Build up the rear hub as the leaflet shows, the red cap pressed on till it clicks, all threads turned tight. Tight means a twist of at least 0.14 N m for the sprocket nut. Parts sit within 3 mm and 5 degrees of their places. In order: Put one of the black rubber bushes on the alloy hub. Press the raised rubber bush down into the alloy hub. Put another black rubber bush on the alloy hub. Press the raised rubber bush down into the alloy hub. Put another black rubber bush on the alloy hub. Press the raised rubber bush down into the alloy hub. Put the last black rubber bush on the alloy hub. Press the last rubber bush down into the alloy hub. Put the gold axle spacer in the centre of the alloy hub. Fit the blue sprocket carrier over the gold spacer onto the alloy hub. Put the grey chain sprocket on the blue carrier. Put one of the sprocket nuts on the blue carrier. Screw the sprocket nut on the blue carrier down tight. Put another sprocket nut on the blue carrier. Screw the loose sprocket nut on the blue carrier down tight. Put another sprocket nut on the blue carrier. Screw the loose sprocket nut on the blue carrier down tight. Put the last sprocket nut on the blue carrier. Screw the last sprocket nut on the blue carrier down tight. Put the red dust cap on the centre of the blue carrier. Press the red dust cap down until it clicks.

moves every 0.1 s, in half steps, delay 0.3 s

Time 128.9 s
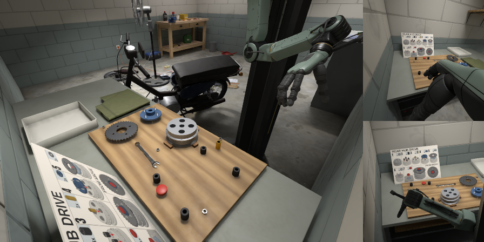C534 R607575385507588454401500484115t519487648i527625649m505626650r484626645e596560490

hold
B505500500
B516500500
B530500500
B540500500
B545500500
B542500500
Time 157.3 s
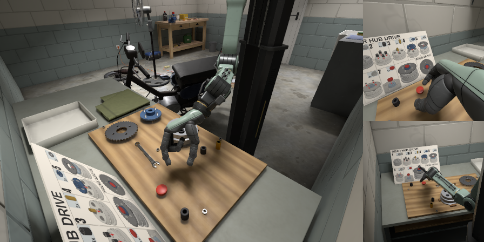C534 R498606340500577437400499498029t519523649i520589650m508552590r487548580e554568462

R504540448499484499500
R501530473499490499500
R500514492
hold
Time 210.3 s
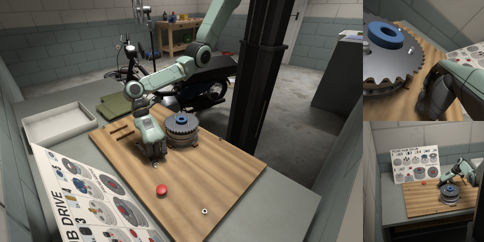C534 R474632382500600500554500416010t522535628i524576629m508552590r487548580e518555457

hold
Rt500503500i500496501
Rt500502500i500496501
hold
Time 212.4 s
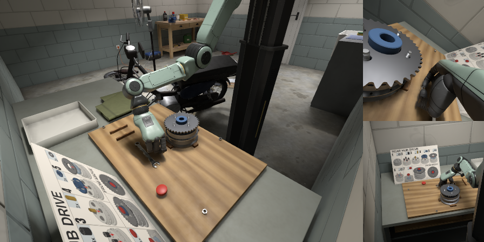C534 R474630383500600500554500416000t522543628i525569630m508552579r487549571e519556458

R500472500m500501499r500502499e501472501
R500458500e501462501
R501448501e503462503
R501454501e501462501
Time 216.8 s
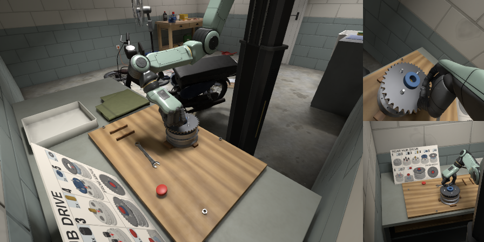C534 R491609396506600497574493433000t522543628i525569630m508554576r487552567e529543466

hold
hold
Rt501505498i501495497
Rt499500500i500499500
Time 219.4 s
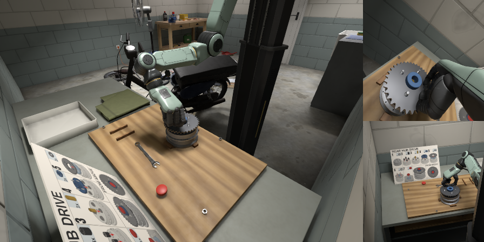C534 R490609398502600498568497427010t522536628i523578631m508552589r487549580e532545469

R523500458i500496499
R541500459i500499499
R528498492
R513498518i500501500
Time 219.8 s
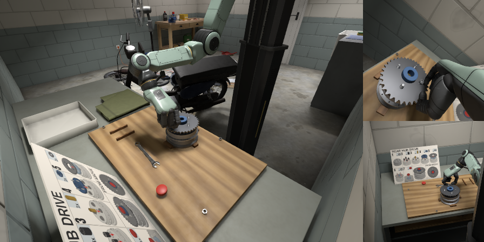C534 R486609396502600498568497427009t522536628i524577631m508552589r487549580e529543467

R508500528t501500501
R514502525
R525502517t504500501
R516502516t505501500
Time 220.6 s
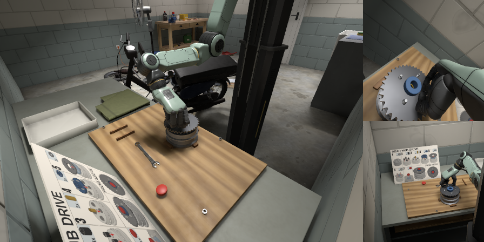C534 R494609397501600498568497427010t523536629i524576630m508552589r487549580e535546471

R482498490
R477498494t499499500i500497499
R473500499i500496499
R489500486i500495499
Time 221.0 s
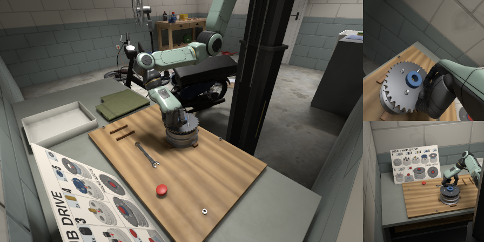C534 R489609398502600498568497427009t523537628i523579631m508552589r487549580e531544469

R526500458
R542500458i500499499
R530498490i500501500
R514500517
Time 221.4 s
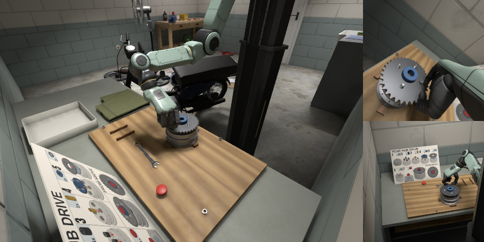C534 R487609395502600498568497427008t522536628i524575631m508552589r487549580e529543466

R508500528
R513500527
R524502518t504500500
R517502517t504501500
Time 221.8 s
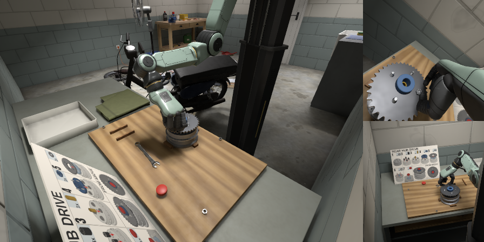C534 R492609392501600498568498427008t519537628i524576630m508552589r487549580e533545468

R489502525t504502500
R469502520
R473500501t499500500
R482500490
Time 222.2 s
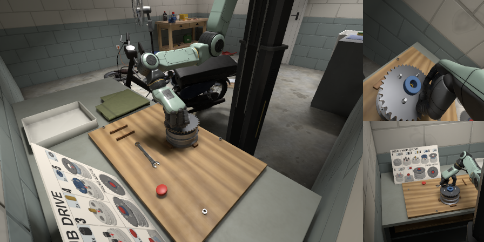C534 R494609397502600498568497427009t523536629i524576630m508552589r487549580e535546471

R480500489
R476500493
R472500500i500497499
R489500486
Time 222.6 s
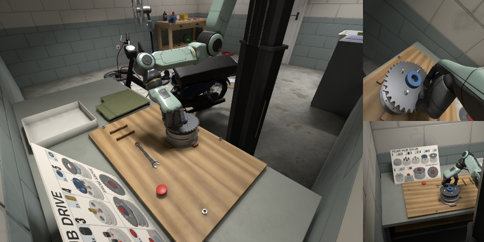C534 R489609398502600498568497427010t523537629i523578631m508552589r487549580e531544469

R527500456i500497499
R542498458i500499500
R528498492i500501500
R513500518i500501500
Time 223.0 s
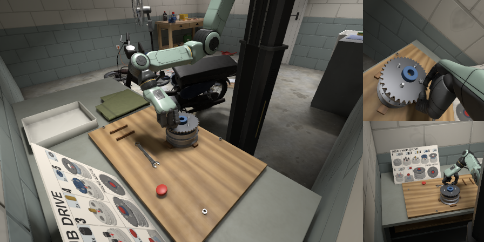C534 R486610395502600498568497427009t522536629i524576630m508552589r487549580e529543466

R508500528
R514502525
R527502518t504500500
R517500509t504501500
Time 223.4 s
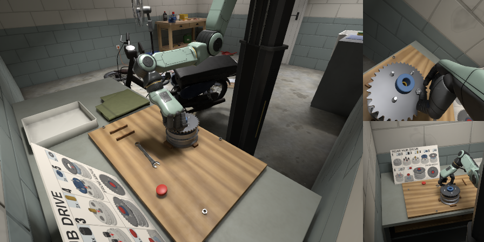C534 R492609393501600498568498427008t519537628i524576630m508552589r487549580e533545468

R492502503
R476502501t502502499
hold
R493500501t500501500
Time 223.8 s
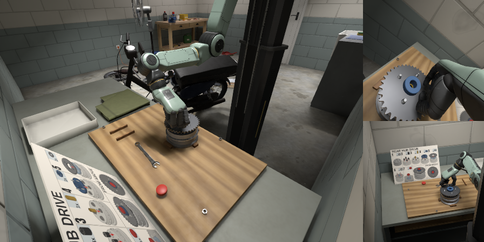C534 R494609396502600498568497427010t523535629i524576630m508552589r487549580e534546470

Rt499500500
Rt498500500
hold
R499500501
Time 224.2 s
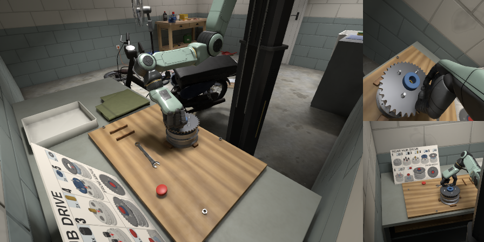C534 R491609396502600498568497427009t524537629i524576630m508552589r487549580e533545469

R499500513
R499500521
R492500508
R482500493
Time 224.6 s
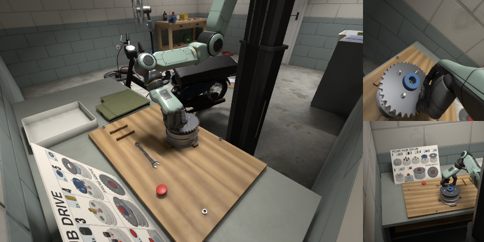C534 R491609397502600498568497427009t522537628i524576630m508552589r487549580e533545470

R470500490i500497499
R467500490
R500502472i500496499
R538500453i500497499
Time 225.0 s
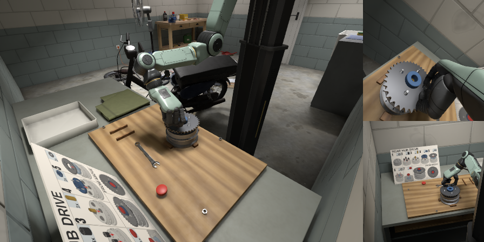C534 R489609397502600498568497427010t522537628i523579631m508552589r487549580e531544469

R540498475i500499500
R521498507i500501500
R510500524
R510502527
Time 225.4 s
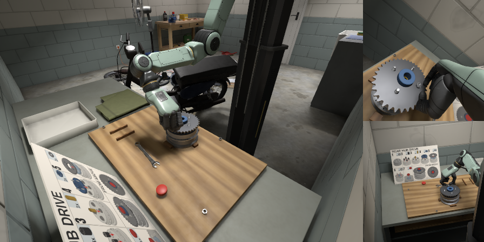C534 R491609391502600498568497427008t522537628i524575630m508552589r487549580e531544466

R520504525t505500501
R525502520t507500501
R504502521
R476502524t504502499
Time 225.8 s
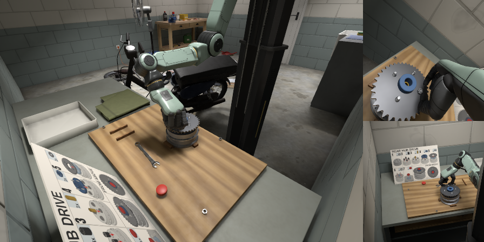C534 R493609395501600498568497427009t518536629i524576630m508552589r487549580e535546469

R469500511t500501499
R477500494t498500499
R480500489
R480500491t498500500i500497500
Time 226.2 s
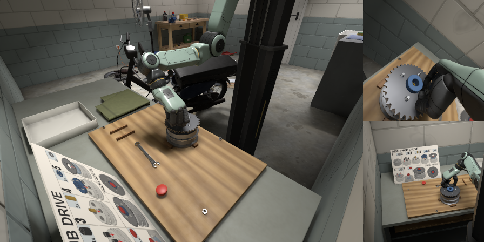C534 R492609399501600498568497427009t525536629i524577630m508552589r487549580e534546471

R476500496
R479502496i500496500
R507500473
R540500452i500499499
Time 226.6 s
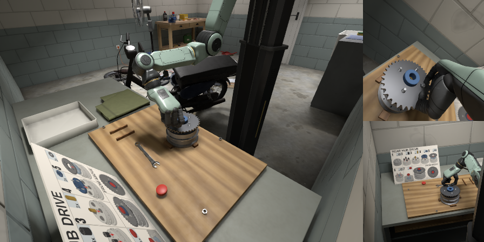C534 R488609397502600498568497427010t522536628i523578631m508552589r487549580e530544468

R540500472i500501499
R521500507i500501500
R508498525
R508500528
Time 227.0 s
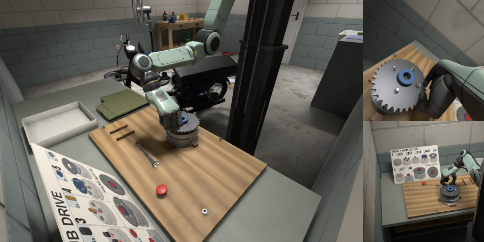C534 R491609391502600498568497427008t522537628i524575630m508552589r487549580e531544466

R520504523t504499501
R527504518
R504502521t505501500
R477502525
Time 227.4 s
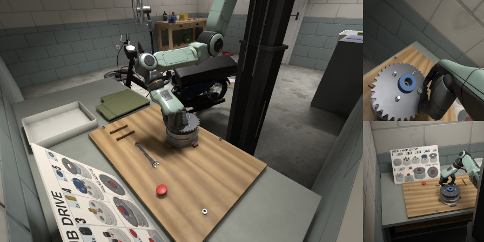C534 R493609395501600498568497427009t518536629i524576631m508552589r487549580e535546470

R469500511t500501500
R477500494t499500500
R479500487t498500500
R480500491
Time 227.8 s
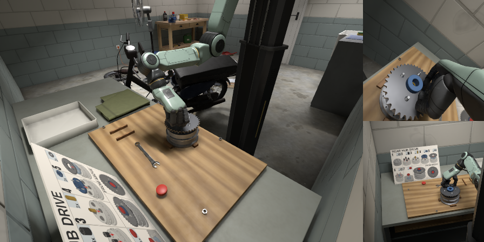C534 R492609399502600498568497427009t524536629i524576631m508552589r487549580e534546471

R475500497i500497499
R477502497
R509500472i500497499
R541498451
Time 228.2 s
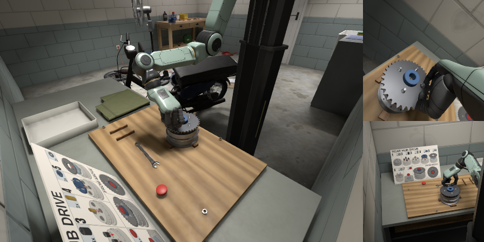C534 R488609397502600498568497427010t522536629i523578631m508552589r487549580e530544468

R540500472i500501500
R521500507i500501500
R508500525
R508500528t502500500
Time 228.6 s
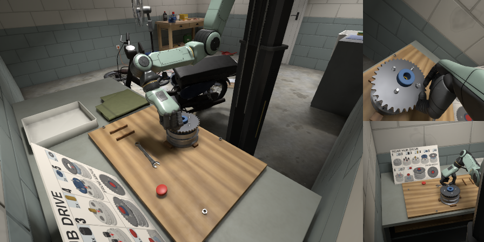C534 R491609391502600498568497427009t522536629i524576630m508552589r487549580e531544466

R520504523t504500500
R525504514t506501500
R504500507
R483502503t503503499
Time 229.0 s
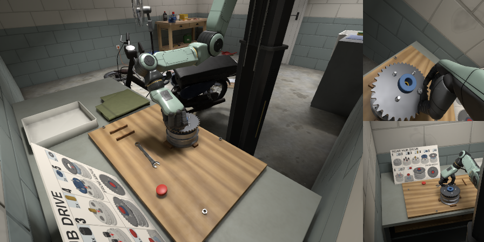C534 R493609395501600498568497427010t519535629i524576631m508552589r487549580e535546470

R477500500
Rt499501500
Rt498500500
hold
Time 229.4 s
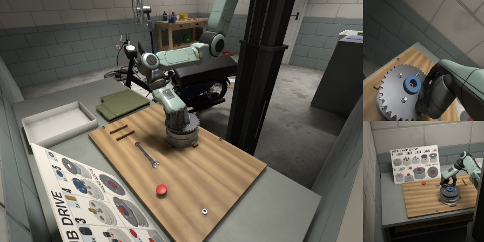C534 R493609396501600498568497427009t524537629i524576631m508552589r487549580e534545470

hold
hold
R497502511
R496502521
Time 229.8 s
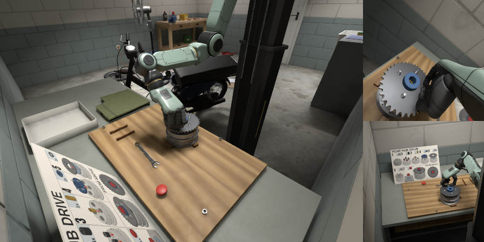C534 R492609397502600498568497427008t522537629i524576631m508552589r487549580e534545470

R490502510
R483500494i500499500
R469500491
R467502490i500497499
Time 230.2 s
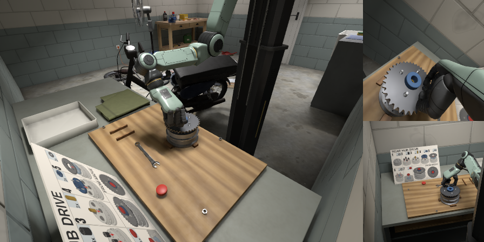C534 R491609399502600498568497427009t522537629i523578631m508552589r487549580e534546470

R500502472i500496499
R537500452
R538498473i500499500
R521498507i500501500
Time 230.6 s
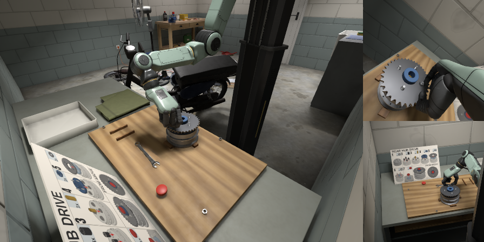C534 R487610396502600498568497427009t522537629i523577631m508552589r487549580e530543467

R510500524
R511502528t502500500
R521504524t505499500
R525502520t507500500
